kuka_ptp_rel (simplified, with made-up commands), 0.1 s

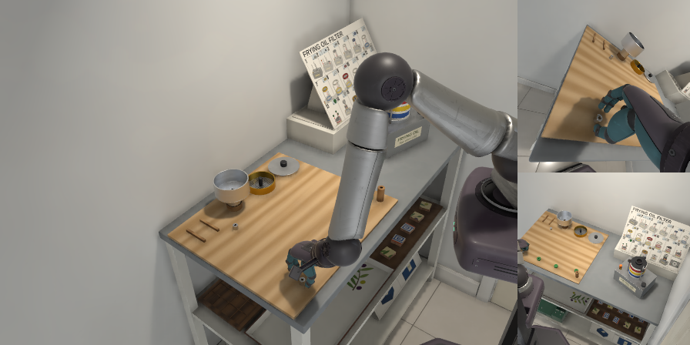R joints -27 58 11 110 81 -45 -22, 475 172 899, 5 -4 -100, 84 -53 6, 32, tips 15 23 124, 24 71 126, 7 71 125, -10 41 66, -21 39 60. Torso joints 835. Base. Camera 198 854 1769, 39 -71 -59, -90 -42 -8

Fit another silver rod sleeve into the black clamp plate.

PTP_REL {A1 -0.05, A2 0.42, A3 -0.05, A4 -0.28, A5 -0.18, A6 -0.02, A7 0.20}
GRIP(32.2)
